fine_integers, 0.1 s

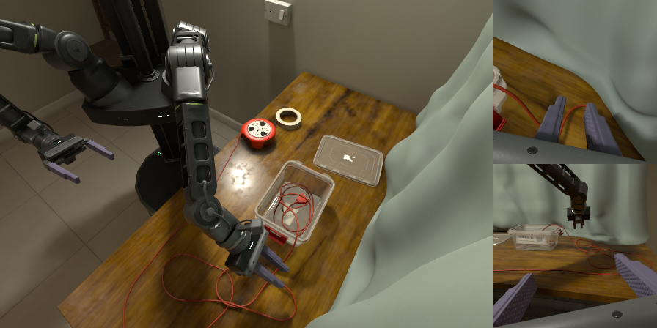R 410 -127 158, 57 81 -12, 81 -54 23, 110. L 780 368 107, 45 62 -65, 84 -55 6, 28. Camera 895 267 742, -59 9 -80, 15 99 0
40970,-12746,15774,-16987,-11538,-17033,11000,78014,36807,10710,-22436,-12558,-10797,2791

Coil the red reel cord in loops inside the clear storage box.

40942,-12744,15783,-16965,-11531,-17039,11000,78883,38037,6090,-22381,-12342,-11197,2791
